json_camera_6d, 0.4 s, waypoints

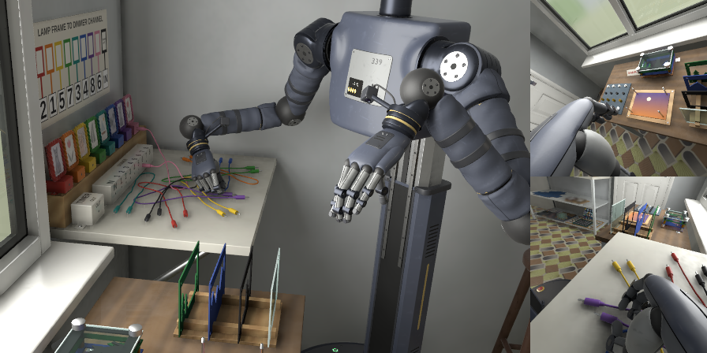R -120 46 1729, 46 84 29, -4 34 -94, 7, tips 17 31 106, 18 64 108, 6 44 74, -10 40 66, -21 39 60. L 165 49 1030, -5 94 34, 79 -17 59, 96, tips 15 12 123, 21 -106 124, 4 -106 125, -13 -107 122, -28 -104 102. Base. Camera 646, 5 -94 -34
{"right": {"position": [-0.120, 0.046, 1.729], "rotation": [0.888, -0.421, -0.186, -0.037, 0.339, -0.940], "gripper": 0.007, "thumb": [0.017, 0.031, 0.106], "index": [0.018, 0.064, 0.108], "middle": [0.006, 0.044, 0.074], "ring": [-0.010, 0.040, 0.066], "little": [-0.021, 0.039, 0.060]}, "left": {"position": [0.165, 0.049, 1.030], "rotation": [-0.609, -0.297, 0.736, 0.792, -0.170, 0.587], "gripper": 0.096, "thumb": [0.015, 0.012, 0.123], "index": [0.021, -0.106, 0.124], "middle": [0.004, -0.106, 0.125], "ring": [-0.013, -0.107, 0.122], "little": [-0.028, -0.104, 0.102]}, "base": [0.000, 0.000, 0.000]}

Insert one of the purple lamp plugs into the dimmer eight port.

{"right": {"position": [-0.112, 0.064, 1.735], "rotation": [0.888, -0.420, -0.186, -0.037, 0.339, -0.940], "gripper": 0.007, "thumb": [0.017, 0.031, 0.106], "index": [0.017, 0.064, 0.108], "middle": [0.006, 0.043, 0.073], "ring": [-0.010, 0.040, 0.066], "little": [-0.021, 0.039, 0.060]}, "left": {"position": [0.165, 0.049, 1.030], "rotation": [-0.609, -0.297, 0.736, 0.792, -0.170, 0.587], "gripper": 0.096, "thumb": [0.015, 0.012, 0.123], "index": [0.021, -0.106, 0.124], "middle": [0.004, -0.106, 0.125], "ring": [-0.013, -0.107, 0.122], "little": [-0.028, -0.104, 0.102]}, "base": [0.000, 0.000, 0.000]}
